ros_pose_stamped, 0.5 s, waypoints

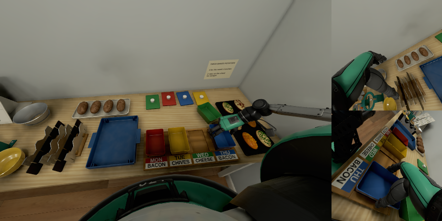R 291 -371 64, 1 0 -100, 12 99 1, 94, tips 15 -8 124, 24 103 125, 6 100 126, -10 43 56, -22 41 51. L 445 400 484, -1 0 -100, -100 0 1, 96, tips 15 12 123, 21 -106 124, 4 -106 125, -13 -107 122, -28 -104 102. Base. Head -12 50. Camera 79 -16 609, 62 -13 -77, -21 -98 0
right_pose: {position: {x: 0.2911, y: -0.3705, z: 0.0642}, orientation: {x: 0.060, y: 0.998, z: 0.002, w: 0.005}}
right_gripper: {position: 0.0944}
right_thumb: {thumb_x: 0.0149, thumb_y: -0.0079, thumb_z: 0.1239}
right_index: {index_x: 0.0236, index_y: 0.1030, index_z: 0.1252}
right_middle: {middle_x: 0.0062, middle_y: 0.1002, middle_z: 0.1256}
right_ring: {ring_x: -0.0099, ring_y: 0.0431, ring_z: 0.0559}
right_little: {little_x: -0.0217, little_y: 0.0413, little_z: 0.0511}
left_pose: {position: {x: 0.4450, y: 0.3998, z: 0.4841}, orientation: {x: 0.707, y: -0.707, z: -0.004, w: 0.005}}
left_gripper: {position: 0.0960}
left_thumb: {thumb_x: 0.0151, thumb_y: 0.0120, thumb_z: 0.1231}
left_index: {index_x: 0.0211, index_y: -0.1057, index_z: 0.1242}
left_middle: {middle_x: 0.0040, middle_y: -0.1062, middle_z: 0.1253}
left_ring: {ring_x: -0.0125, ring_y: -0.1069, ring_z: 0.1216}
left_little: {little_x: -0.0281, little_y: -0.1044, little_z: 0.1022}
base: {forward: 0.0000, left: 0.0000, turn_left: 0.000}
head: {pan: -0.209, tilt: 0.874}

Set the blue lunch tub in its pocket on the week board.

right_pose: {position: {x: 0.2911, y: -0.3708, z: 0.0643}, orientation: {x: 0.060, y: 0.998, z: 0.002, w: 0.005}}
right_gripper: {position: 0.0960}
right_thumb: {thumb_x: 0.0150, thumb_y: -0.0099, thumb_z: 0.1238}
right_index: {index_x: 0.0236, index_y: 0.1050, index_z: 0.1252}
right_middle: {middle_x: 0.0062, middle_y: 0.1041, middle_z: 0.1257}
right_ring: {ring_x: -0.0102, ring_y: 0.0426, ring_z: 0.0561}
right_little: {little_x: -0.0214, little_y: 0.0413, little_z: 0.0511}
left_pose: {position: {x: 0.4450, y: 0.3999, z: 0.4841}, orientation: {x: 0.707, y: -0.707, z: -0.004, w: 0.005}}
base: {forward: 0.0000, left: -0.0001, turn_left: 0.000}
